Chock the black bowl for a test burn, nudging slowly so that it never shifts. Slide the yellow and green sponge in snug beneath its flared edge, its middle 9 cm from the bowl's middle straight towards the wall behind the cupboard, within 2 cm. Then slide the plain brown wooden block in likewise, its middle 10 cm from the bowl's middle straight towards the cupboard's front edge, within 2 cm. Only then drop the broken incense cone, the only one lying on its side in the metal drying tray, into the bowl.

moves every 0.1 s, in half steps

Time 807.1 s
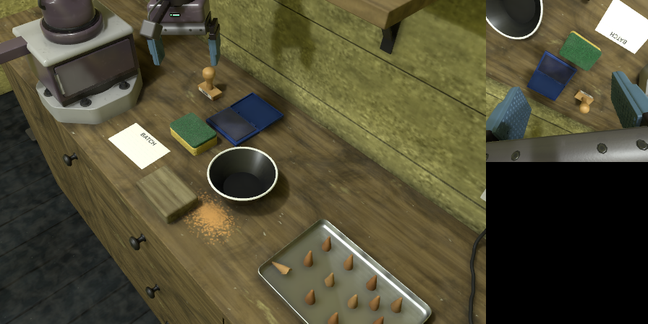C547 R475617423507599490401509513094e422521460

R500500500500500500482
R501506499501508496500
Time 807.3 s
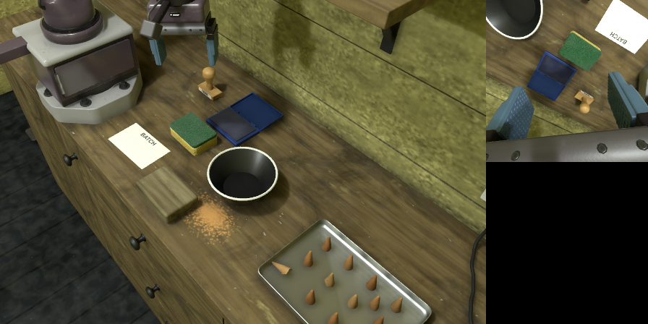C547 R475617423508599490401509514077e422521460

R501514496504520490500
R502528493510540482500
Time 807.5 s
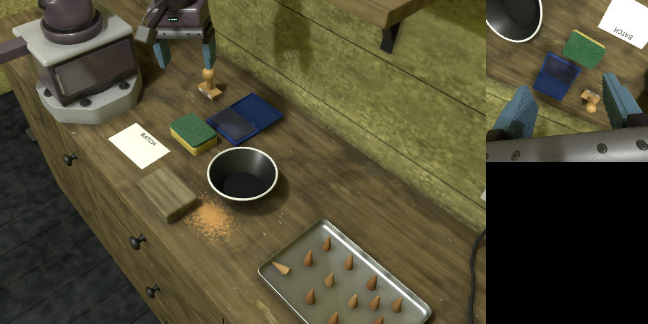C547 R475619423510599491403512520076e423521460

R504540490513564473500
R506546486515582469500
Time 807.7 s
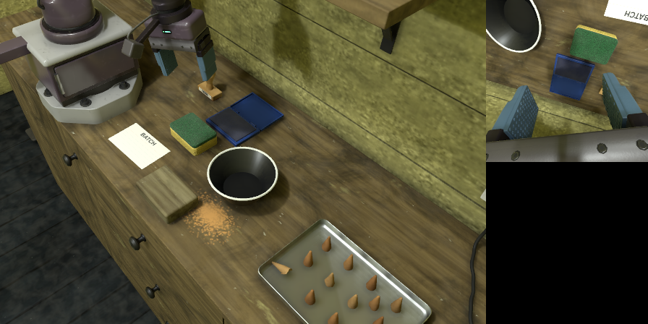C547 R476624422520598493416521550076e424522458

R505548482516590468500
R502546482516594471500
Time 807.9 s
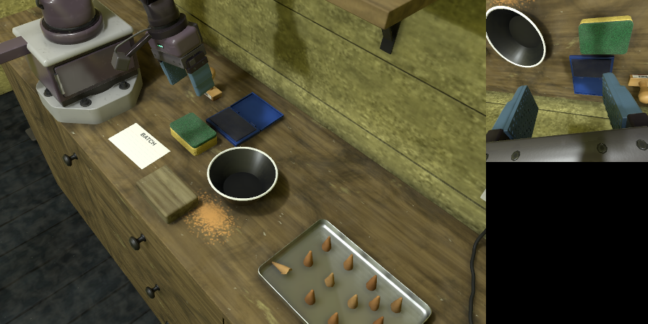C547 R476630419529595490442526577076e426523454

R499542482515598475500
R496540487516598479500
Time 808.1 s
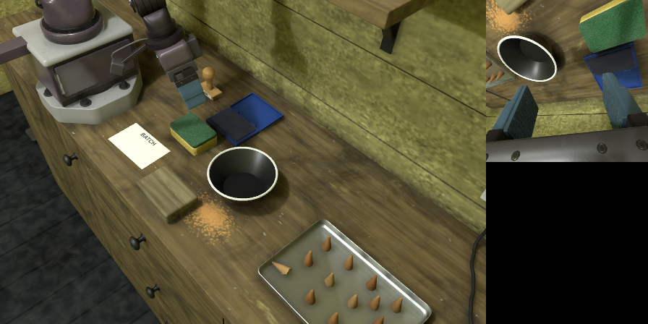C547 R476634418532593483477525594076e428525451

R490540493517598480500
R489536497519598482500
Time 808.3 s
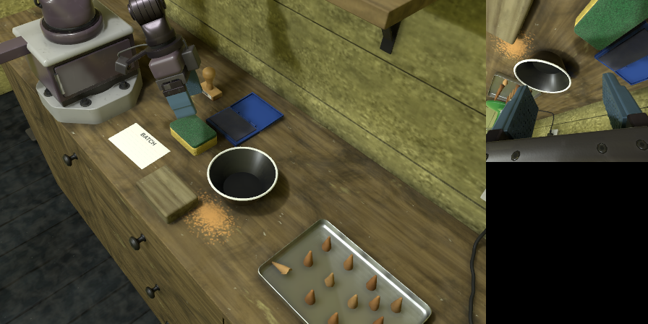C547 R474639417532592478515518597076e430526447

R490532504523598483500e508516465
R491528508524596482500e505516465
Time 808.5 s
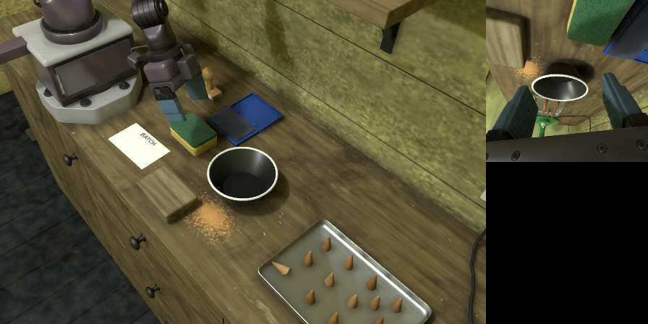C547 R474642418529592475551508586076e431528443

R494524511524596482500e502516467
R497518514524596479500e500516469
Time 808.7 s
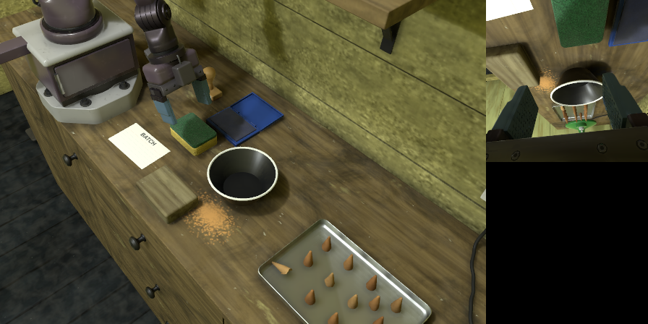C547 R473645419526593473579496562076e432530440

R501516516524596476500
R504514516523596475500
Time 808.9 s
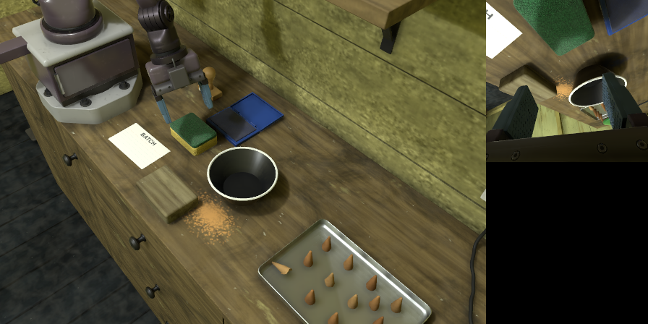C547 R473646421524593472594484529076e432532436

R507510516523596475500
R510508516523596472500
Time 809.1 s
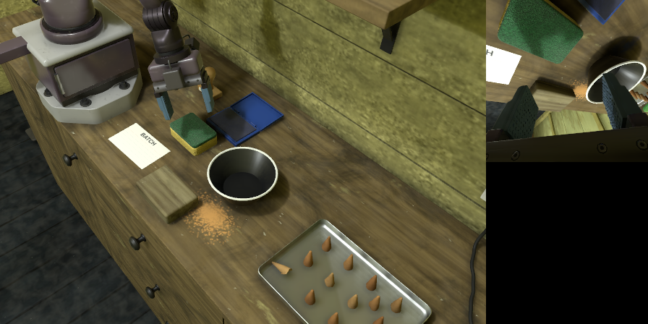C547 R474647422523593471596474491076e432533433

R510508516522596471500
R510508516520594469500e498524466
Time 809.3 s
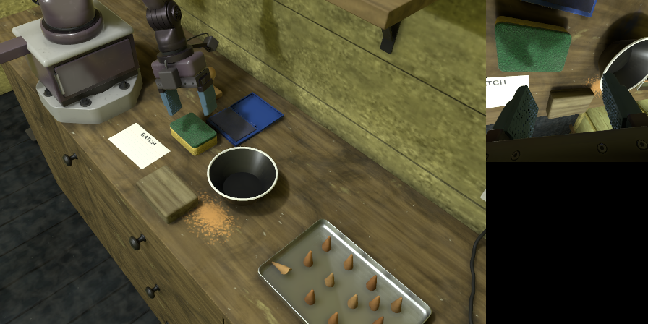C547 R475648424523593471587467464076e432535431

R510508513517594469500e499528462
R508510511513596465500
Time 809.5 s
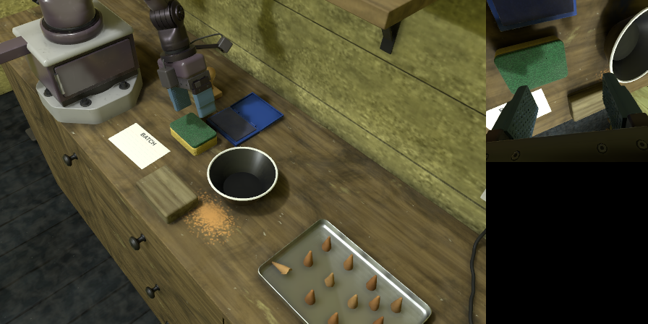C547 R476649425523592469565462434076e432538426

R507512510509596461500
R504516507506592455500e508556445
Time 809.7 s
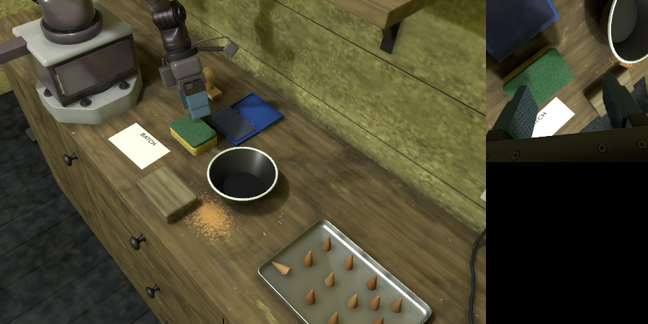C547 R477650426524590464531457415076e433542422

R503518506502588448500e512574438
R503518503498580438500e518586441
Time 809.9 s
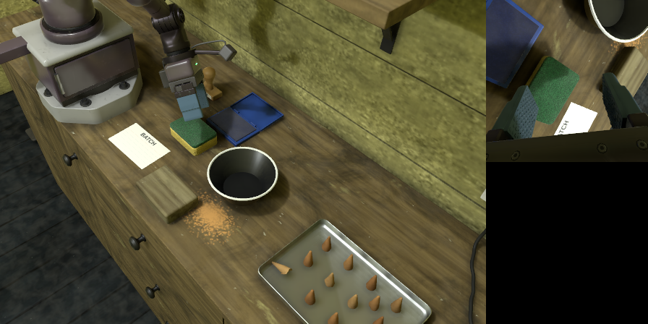C547 R477653427529584453484456411076e434550415

R504520499497570428500
R500524497503560422500
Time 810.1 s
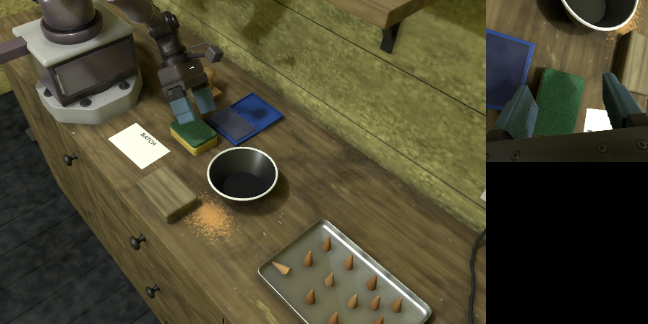C547 R477654427536577446458462418076e436561409

R497524497508550420500
R493518498511538434500e482608459
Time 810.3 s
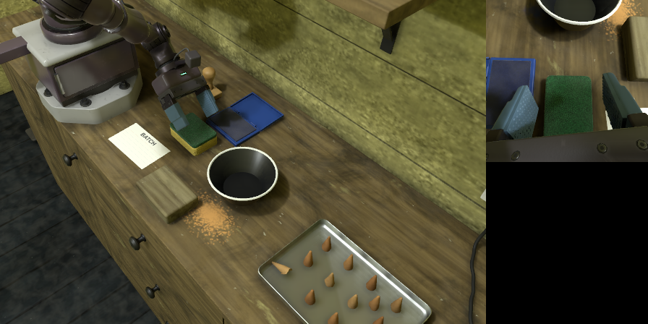C547 R477657427546566441434480427076e437574404

R492512500509524455500e474580470
R493508498506512475500
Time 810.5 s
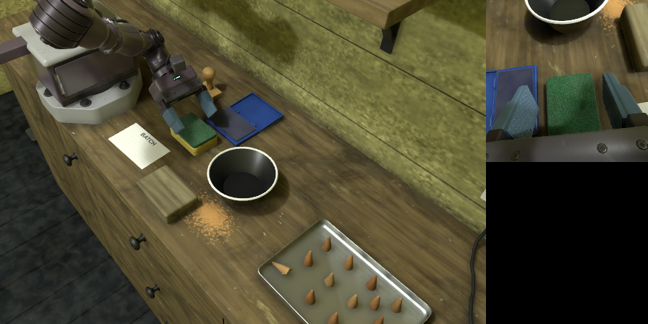C547 R476659427552558438424498435076e434583400

hold
hold
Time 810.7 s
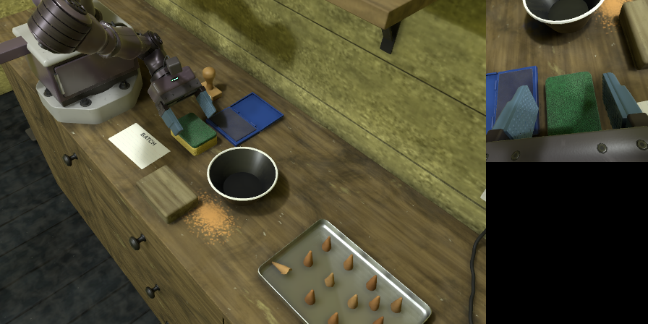C547 R475659427553558438424500435076e433585400

R501500499
R501508499
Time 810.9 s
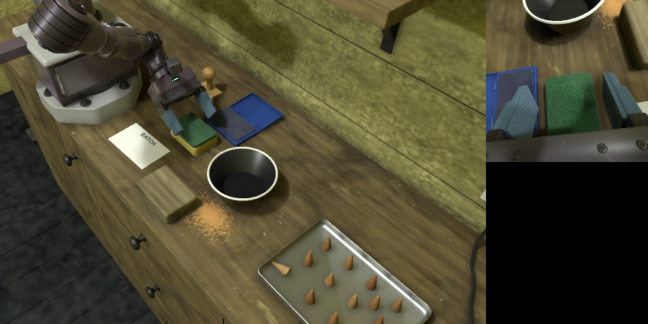C547 R476659427553558438424500435076e433585400

R503520497
R501530499499500499500
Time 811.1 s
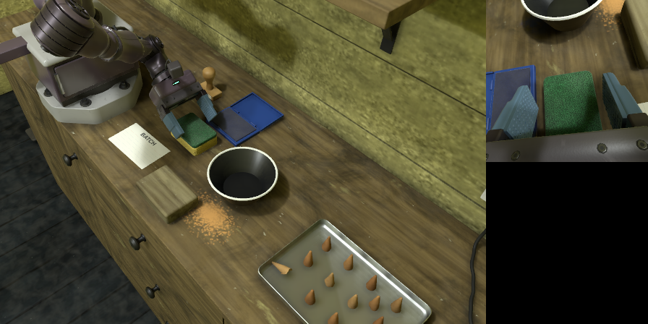C547 R476661426553558438424500435076e433587400

R500534500
R500528500
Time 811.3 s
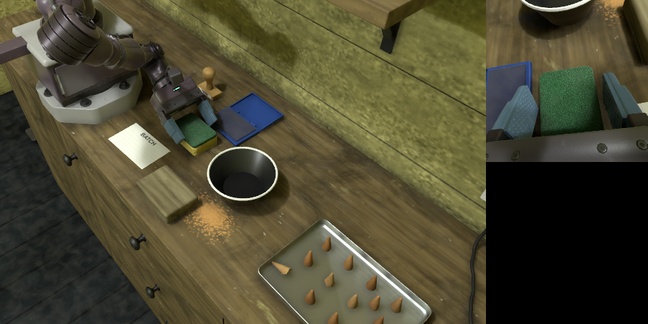C547 R476665426553557437424500435076e435590400

R500520500
R500512500
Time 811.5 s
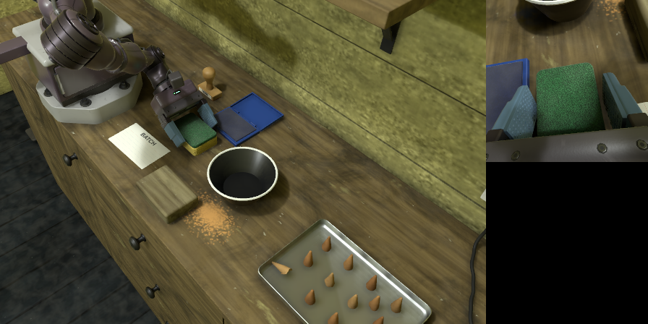C547 R476667426553557437424500435076e435592400

hold
hold
hold
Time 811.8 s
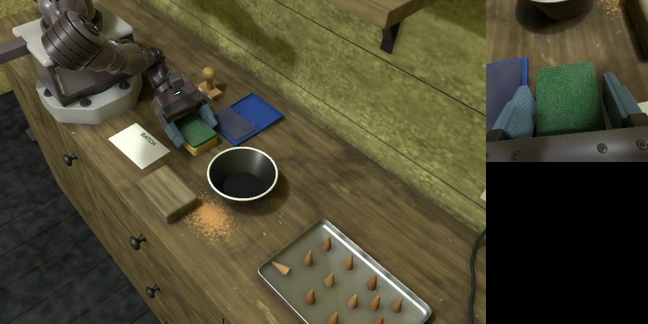C547 R476668426553557438424500435076e435593400

R500500500499500501476
hold
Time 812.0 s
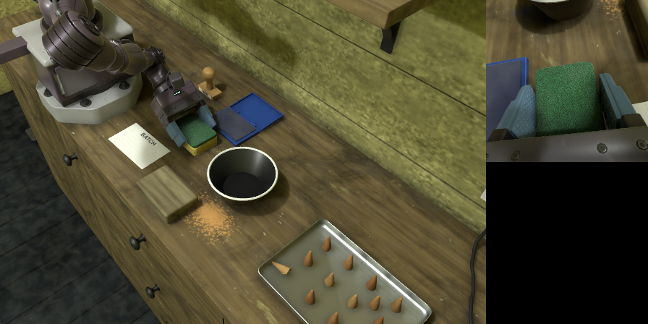C547 R476668426553557437424499435060e435593400

hold
R500500500
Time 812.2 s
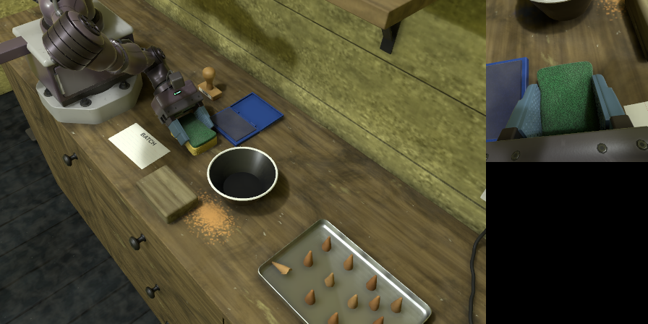C547 R476668426553557437424499435055e436593400

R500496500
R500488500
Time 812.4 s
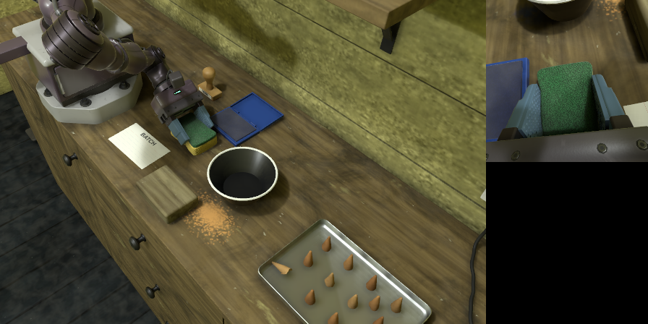C547 R476667426553557437424499435055e435592400

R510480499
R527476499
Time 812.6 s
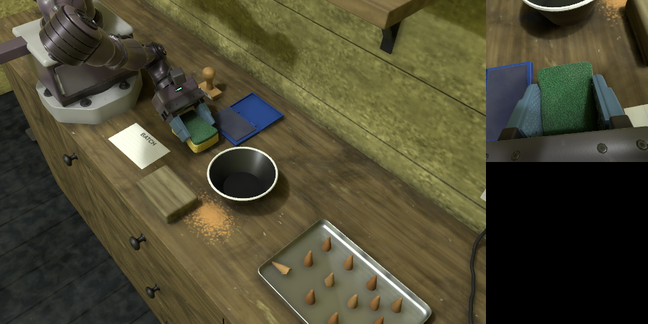C547 R477665426553557437424499435055e435591400

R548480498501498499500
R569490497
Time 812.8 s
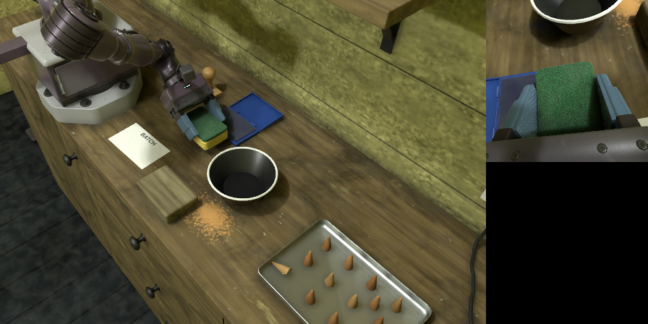C547 R484663426554557438425500434063e436588401

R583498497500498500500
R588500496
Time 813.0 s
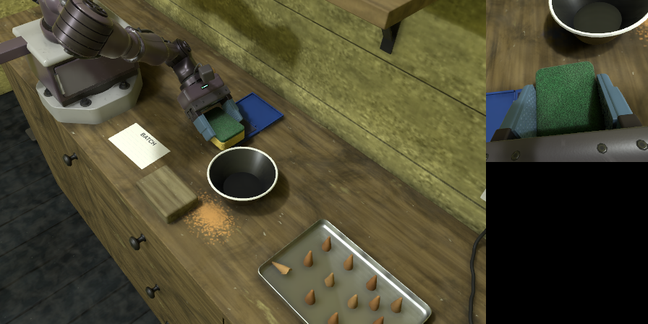C547 R493663425554557438425500434065e440588402

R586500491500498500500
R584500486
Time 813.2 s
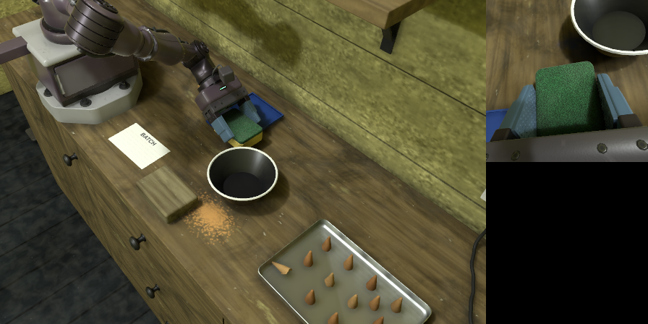C547 R500663425554557438425499434065e443589404

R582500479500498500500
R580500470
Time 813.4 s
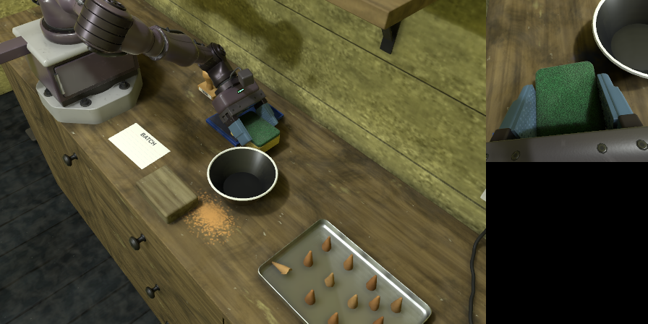C547 R512663422554557439425499433065e447589406

R574500461500500500500
R569500456500502500500
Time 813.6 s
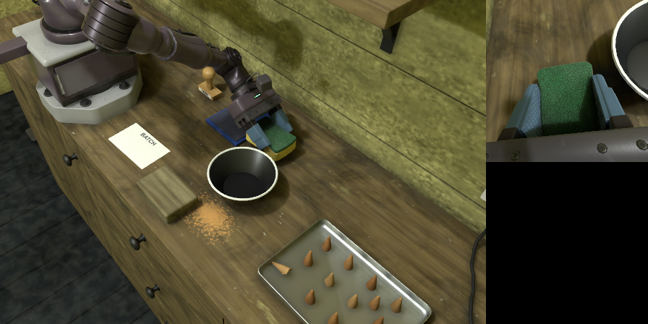C547 R520663417554557438425499434055e449589407

R556504457
R537516467500502500500
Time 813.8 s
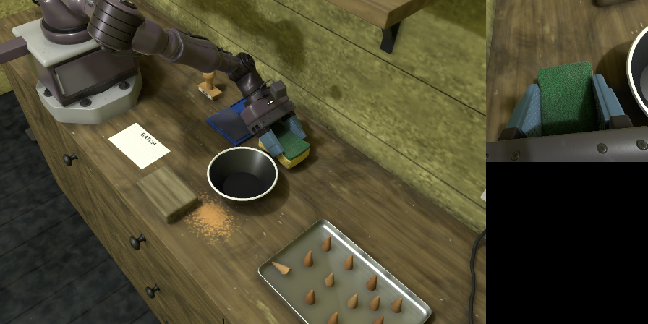C547 R526664413553557438425499434055e450590408

R522524479
R507522490
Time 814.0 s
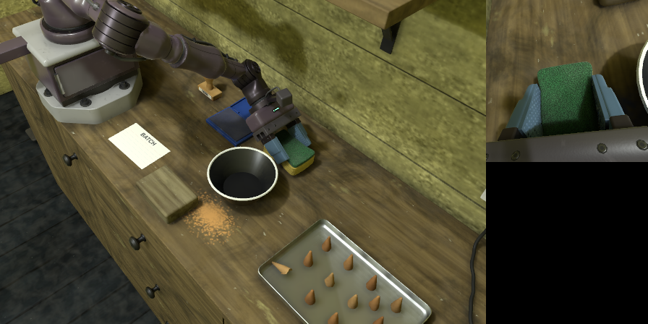C547 R528666411553557438424499435054e452592409

R500514497
R500508500
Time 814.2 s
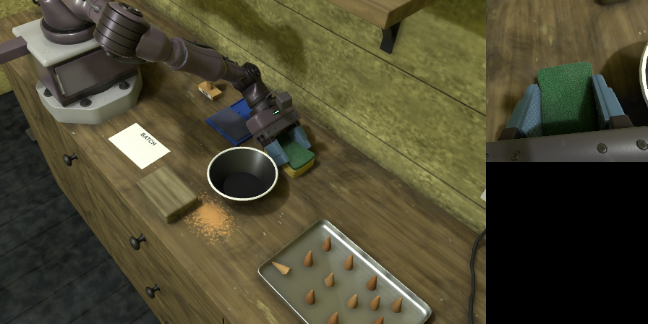C547 R527668411553557438424499435055e452593409

hold
hold
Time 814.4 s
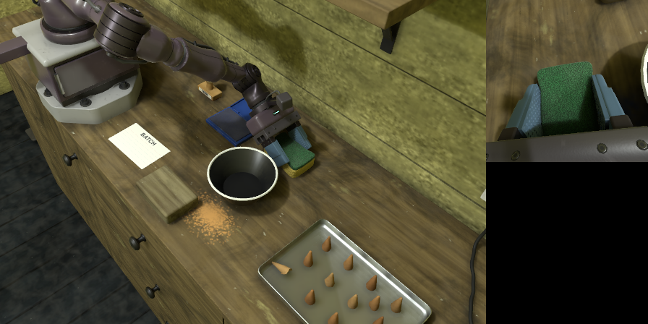C547 R528668411553557438424499435055e452593409

R499500501500500500522
hold
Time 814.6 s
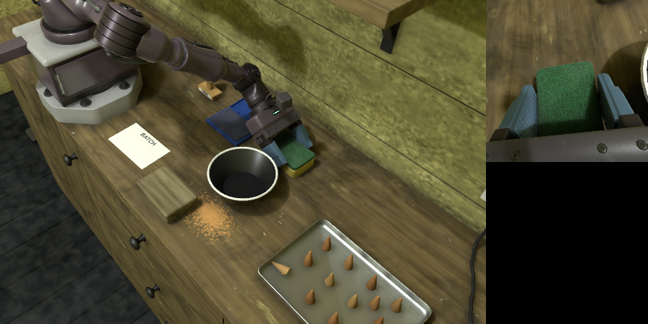C547 R527668411553557438424499435076e452593409

hold
hold
hold
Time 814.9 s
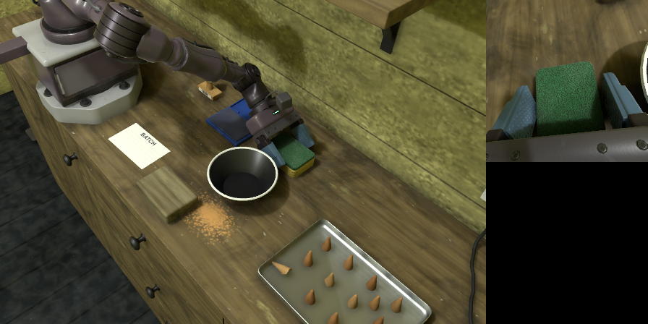C547 R527668411553557438424499435077e452593409

R500494500503500500500
R500484500504500501500
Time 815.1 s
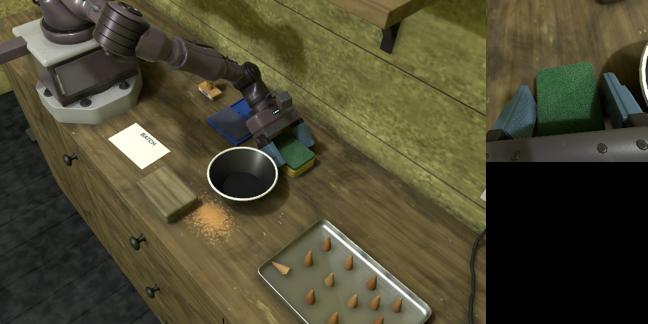C547 R527667411553558438424500435077e452593409

R500472500504500504500
R500466500506500506500
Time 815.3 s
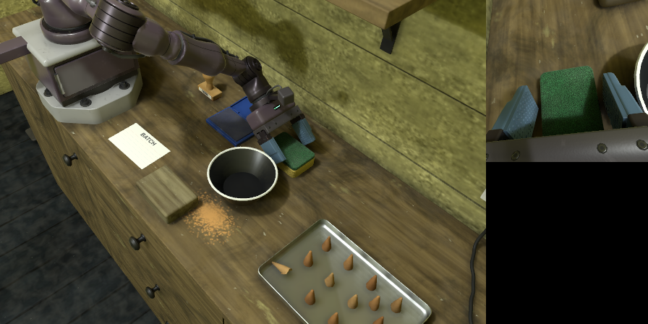C547 R527663411552560439424500435077e451590409

R500472500506502506500
R500480500
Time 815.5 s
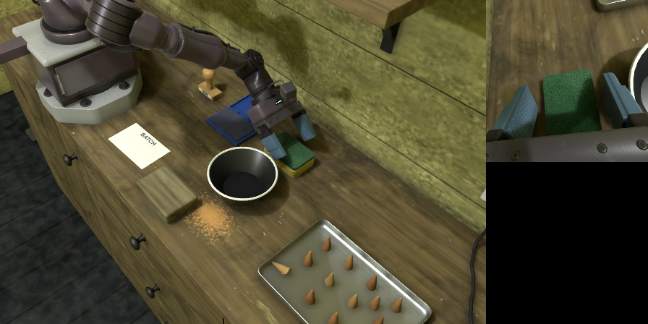C547 R527661411550562440424499435077e450587408

R499490501501500501500
hold
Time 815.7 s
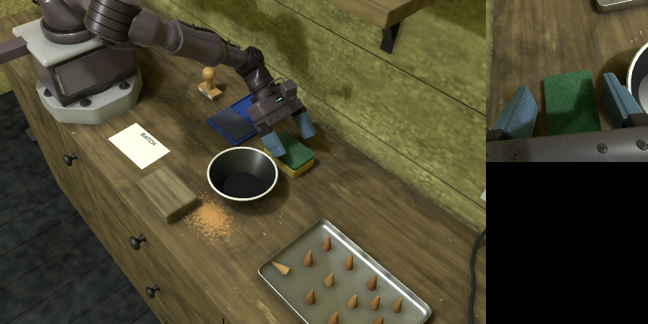C547 R527660411550563440424499435077e450586408

hold
R510496507500500500460
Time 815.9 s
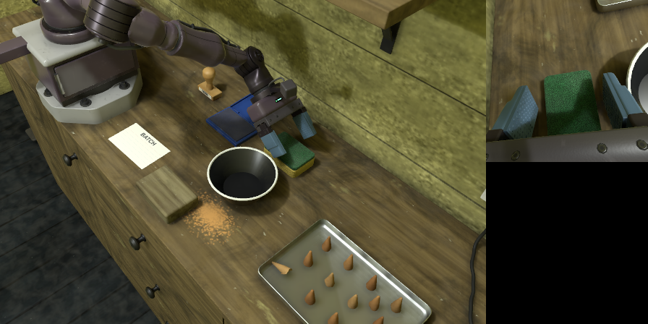C547 R527660411550563440424499435077e450586408

R521494513500500500460
R539496526501500499460
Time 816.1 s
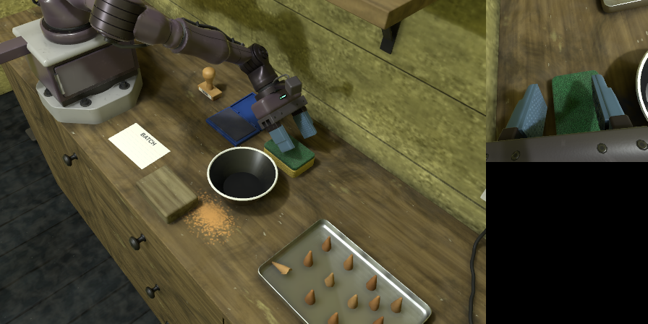C547 R529659413550563441424499435054e452586409

R555500533501502499460
R553518529501500501465
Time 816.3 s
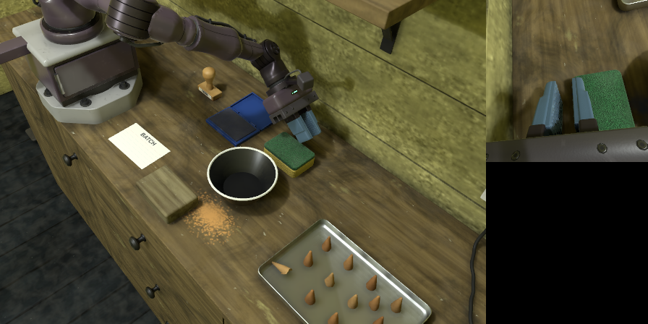C547 R535659416550563441423500436016e456588413

R541536519
R517542503503498500500
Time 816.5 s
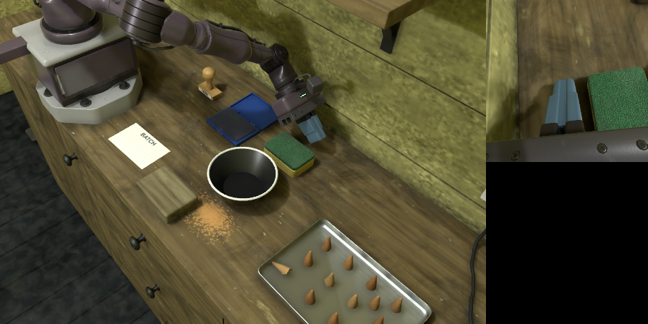C547 R541664419550564441424500435000e460592416

R496536490503498500500
R486524486
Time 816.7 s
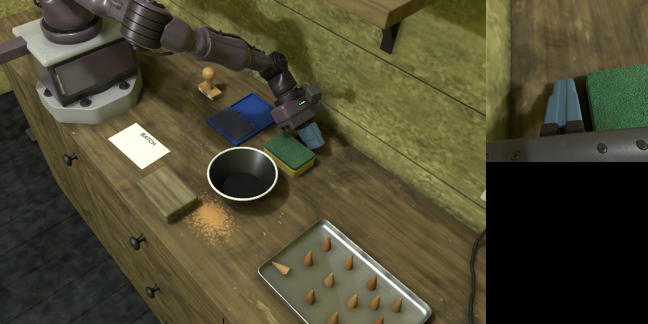C547 R540667418550564442424500435000e460594416

R485512487
R485504487
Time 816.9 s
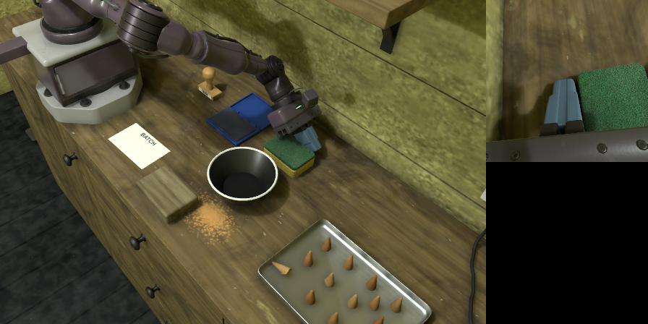C547 R538669416550564442424500435000e459595415

R485500487
R483500486
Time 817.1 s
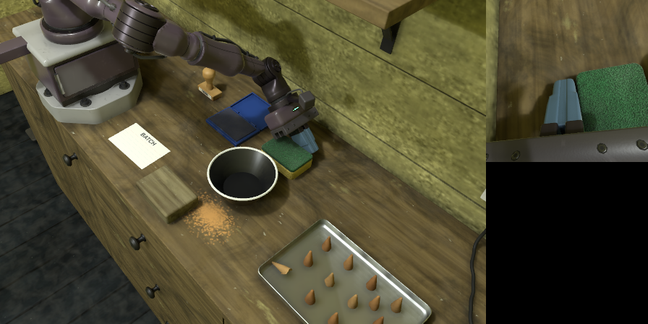C547 R536669414550564442424500435000e458594414

R486500486
R487500487
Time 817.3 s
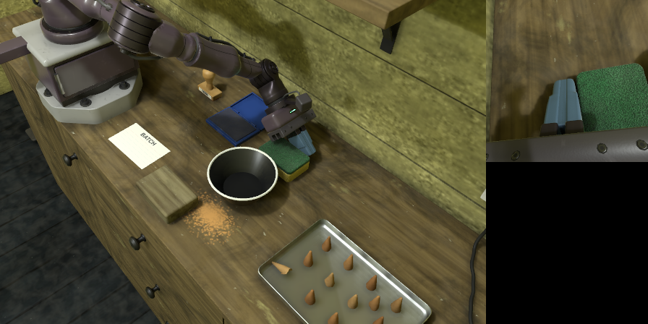C547 R535669413550564442424500435000e456594412

R487500487
R486500488
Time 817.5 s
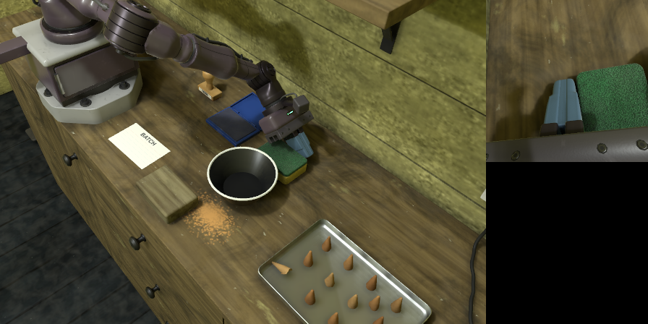C547 R533669411550564442424500435000e455593411

R487500490
R489500491
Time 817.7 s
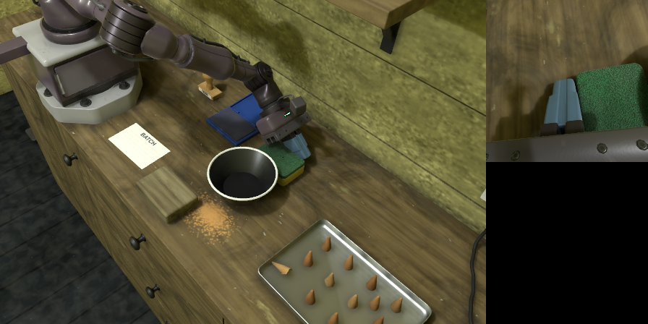C547 R532669410550564442424500435000e454593410

R493498493
R500494500
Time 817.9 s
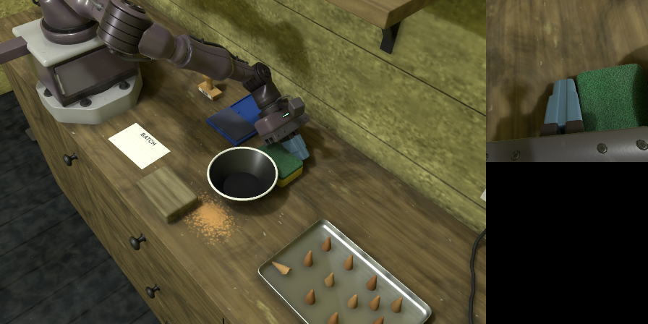C547 R531668410550564442424500435000e453593410

R507486507
R507470507
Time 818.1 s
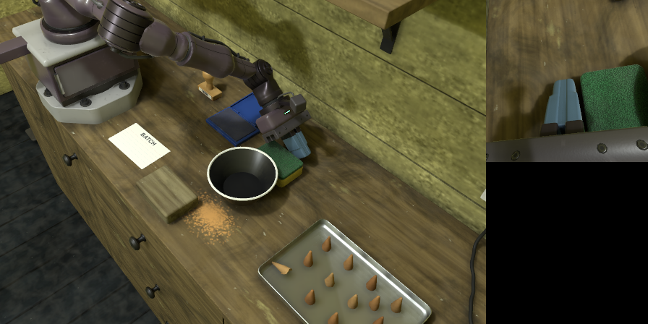C547 R532666411550564442424500435000e453592410

R504458504
R501462501
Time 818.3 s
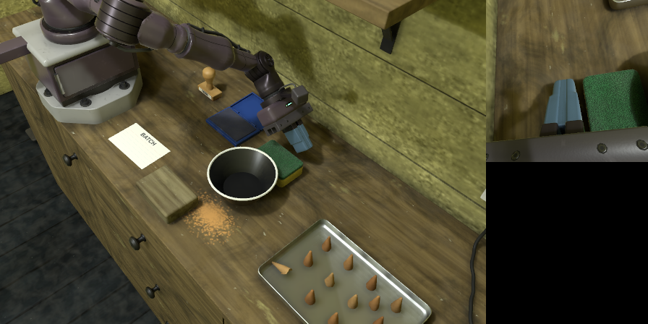C547 R532662411550564442424500435000e453589410

R500474497
hold
